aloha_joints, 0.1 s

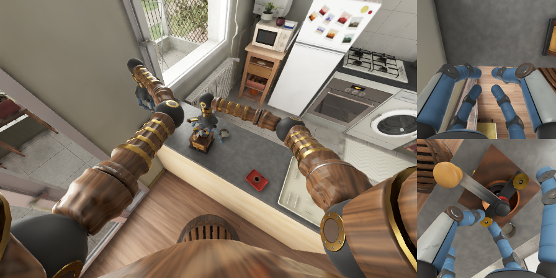R joints 23 61 -89 82 61 -87 97, 702 -20 1068, -1 0 -100, 80 -60 -1, 16, tips 0 -18 178, 120 0 175, -1 18 178, -120 0 175. L joints -21 70 76 60 -65 -91 67, 856 337 1172, 0 0 -100, 22 -98 0, 34, tips 0 27 178, 27 0 178, 0 -27 179, -27 0 179. Torso joints 634. Base. Camera 113 -3 1867, 56 -2 -83, -4 -100 0
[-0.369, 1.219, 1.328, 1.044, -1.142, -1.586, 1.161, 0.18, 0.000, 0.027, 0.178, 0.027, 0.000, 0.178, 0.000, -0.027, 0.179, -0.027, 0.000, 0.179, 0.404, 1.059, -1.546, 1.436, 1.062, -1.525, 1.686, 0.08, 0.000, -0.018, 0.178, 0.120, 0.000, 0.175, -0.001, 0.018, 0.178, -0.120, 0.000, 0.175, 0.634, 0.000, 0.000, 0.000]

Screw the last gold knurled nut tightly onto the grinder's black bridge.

[-0.369, 1.220, 1.328, 1.045, -1.142, -1.587, 1.160, 0.18, 0.000, 0.027, 0.178, 0.027, 0.000, 0.178, 0.000, -0.028, 0.179, -0.028, 0.000, 0.179, 0.405, 1.034, -1.514, 1.441, 1.034, -1.550, 1.935, 0.00, 0.000, 0.006, 0.163, 0.115, 0.000, 0.177, 0.000, -0.016, 0.154, -0.116, 0.000, 0.176, 0.634, 0.000, 0.000, 0.000]
